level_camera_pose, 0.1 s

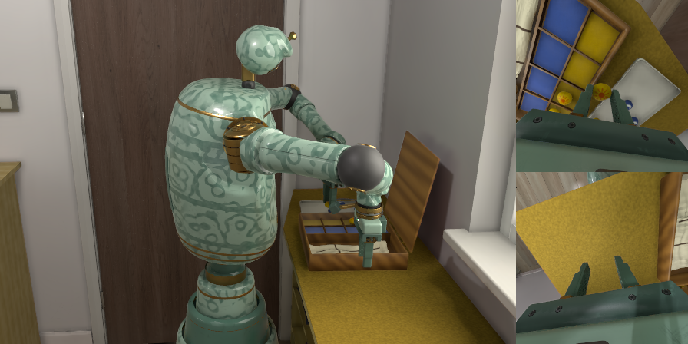R 278 670 1250, 0 100 1, -2 -1 100, 46. L 250 718 1742, 0 100 1, -35 0 94, 33. Base. Camera 808, 0 33 94, 100 0 0
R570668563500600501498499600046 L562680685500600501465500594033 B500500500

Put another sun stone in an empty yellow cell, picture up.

L563679681500600500480500598016
